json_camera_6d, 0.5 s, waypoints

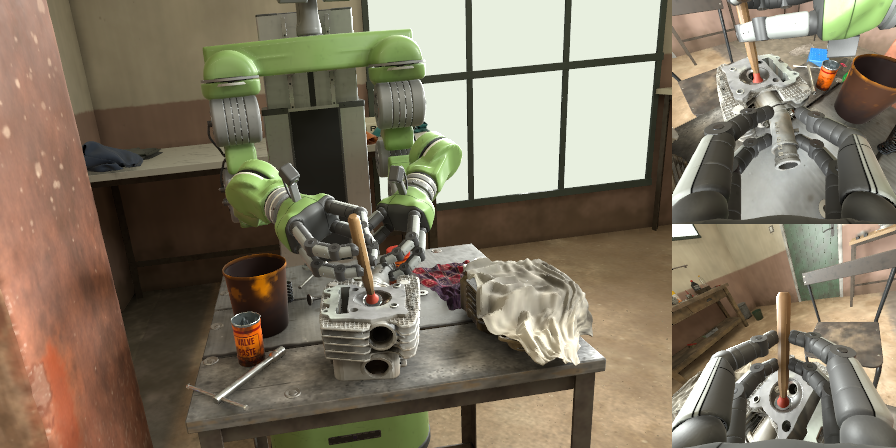R 30 38 652, 64 38 -67, -75 51 -42, 7, tips 19 -12 146, 18 12 146, -18 11 145, -18 -13 145. L 68 62 799, -45 73 -51, -81 -10 57, 22, tips 19 19 147, 18 -19 147, -18 -20 146, -18 20 147. Base. Camera 398, -9 -95 -29
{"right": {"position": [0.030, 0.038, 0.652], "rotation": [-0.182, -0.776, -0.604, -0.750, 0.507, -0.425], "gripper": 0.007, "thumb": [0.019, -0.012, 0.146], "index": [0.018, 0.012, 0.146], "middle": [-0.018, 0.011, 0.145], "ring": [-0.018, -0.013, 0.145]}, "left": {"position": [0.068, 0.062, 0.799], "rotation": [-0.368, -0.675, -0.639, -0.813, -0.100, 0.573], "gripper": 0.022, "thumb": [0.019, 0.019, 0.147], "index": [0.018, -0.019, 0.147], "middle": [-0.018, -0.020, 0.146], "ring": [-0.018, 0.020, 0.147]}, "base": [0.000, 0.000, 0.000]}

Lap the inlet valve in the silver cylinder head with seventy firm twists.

{"right": {"position": [0.027, 0.041, 0.653], "rotation": [-0.175, -0.762, -0.623, -0.453, 0.624, -0.637], "gripper": 0.000, "thumb": [0.018, 0.013, 0.133], "index": [0.017, -0.023, 0.124], "middle": [-0.018, -0.023, 0.124], "ring": [-0.017, 0.025, 0.121]}, "left": {"position": [0.066, 0.063, 0.799], "rotation": [-0.372, -0.677, -0.635, -0.808, -0.101, 0.581], "gripper": 0.022, "thumb": [0.019, 0.020, 0.147], "index": [0.018, -0.019, 0.147], "middle": [-0.018, 0.014, 0.130], "ring": [-0.018, -0.016, 0.128]}, "base": [0.000, 0.000, -0.001]}
